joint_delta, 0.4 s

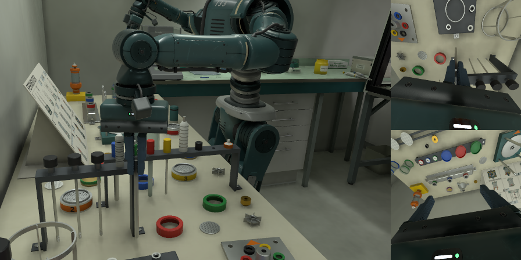R joints 129 100 -110 126 -94 89 -154, 368 -419 332, 39 0 -92, -1 100 0, 110. L joints 63 66 -57 60 -103 91 -115, 475 571 188, 0 0 -100, 96 -27 0, 7. Torso joints 495. Base. Camera 558 1124 449, -31 -89 -32, -95 31 5

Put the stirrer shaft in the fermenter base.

R500500500500500500500500 L614515522545485642510494 B500500500
